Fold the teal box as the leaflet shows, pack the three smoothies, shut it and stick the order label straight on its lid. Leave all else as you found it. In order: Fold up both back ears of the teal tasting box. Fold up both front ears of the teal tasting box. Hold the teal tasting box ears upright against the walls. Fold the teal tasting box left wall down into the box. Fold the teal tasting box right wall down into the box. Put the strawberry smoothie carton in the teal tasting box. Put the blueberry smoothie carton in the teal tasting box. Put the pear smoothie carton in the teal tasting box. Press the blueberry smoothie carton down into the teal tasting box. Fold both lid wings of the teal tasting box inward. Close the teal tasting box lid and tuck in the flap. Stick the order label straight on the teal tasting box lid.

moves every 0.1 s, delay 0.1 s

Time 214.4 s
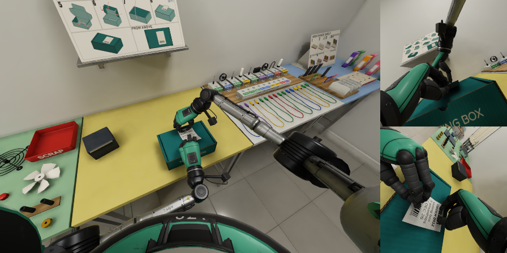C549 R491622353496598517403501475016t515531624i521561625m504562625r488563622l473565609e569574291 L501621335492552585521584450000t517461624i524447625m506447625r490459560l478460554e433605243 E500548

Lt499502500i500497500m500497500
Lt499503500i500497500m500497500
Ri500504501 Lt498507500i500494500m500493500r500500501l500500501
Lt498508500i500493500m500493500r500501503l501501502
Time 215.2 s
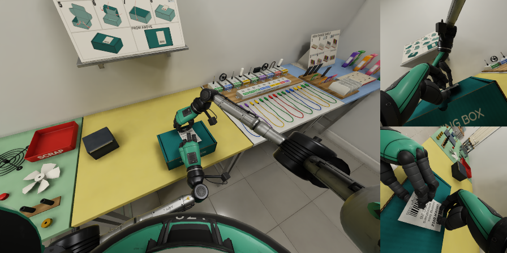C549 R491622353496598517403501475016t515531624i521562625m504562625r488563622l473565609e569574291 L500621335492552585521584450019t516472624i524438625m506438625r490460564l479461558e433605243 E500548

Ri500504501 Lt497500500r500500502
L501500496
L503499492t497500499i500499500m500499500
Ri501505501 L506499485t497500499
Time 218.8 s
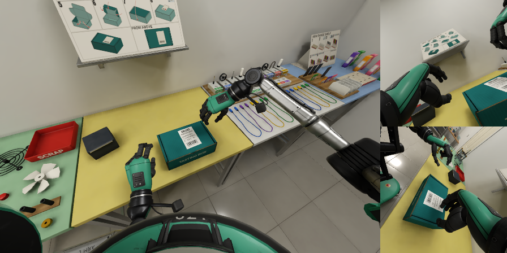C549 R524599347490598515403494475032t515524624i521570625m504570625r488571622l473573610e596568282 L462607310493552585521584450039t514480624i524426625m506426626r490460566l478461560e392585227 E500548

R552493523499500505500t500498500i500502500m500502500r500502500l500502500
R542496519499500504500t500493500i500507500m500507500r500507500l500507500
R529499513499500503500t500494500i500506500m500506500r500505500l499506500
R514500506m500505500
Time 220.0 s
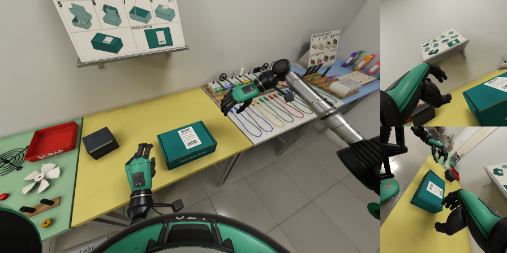C549 R544597356482598513404486475050t515515624i521579625m504579625r487580622l472582610e598565282 L462607310493552585521584450039t514480624i524426625m506426626r490460566l478461560e392585227 E500548

hold
hold
hold
hold
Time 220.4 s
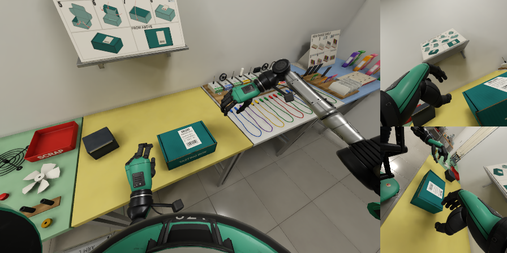C549 R544596356482598513404486475050t515515624i521579625m504579625r487580622l472582610e598565282 L462607310493552585521584450039t514480624i524426625m506426626r490460566l478461560e392585227 E500548

done
